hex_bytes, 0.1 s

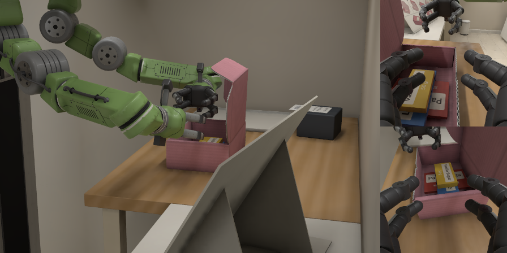R -15 341 1310, 37 32 87, 92 1 -39, 59, tips 18 -37 146, 18 37 146, -18 37 146, -18 -37 146. L 7 345 1511, -18 13 -97, -98 0 18, 50, tips 18 33 146, 18 -33 146, -18 -33 147, -18 33 146. Base. Camera 464, 0 25 97, 100 0 0

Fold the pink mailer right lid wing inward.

7C58D77927B373F81486F8008008008008008008008008008008008008207F49337FB80B8189A9800800800800800800800800800800800800800800800
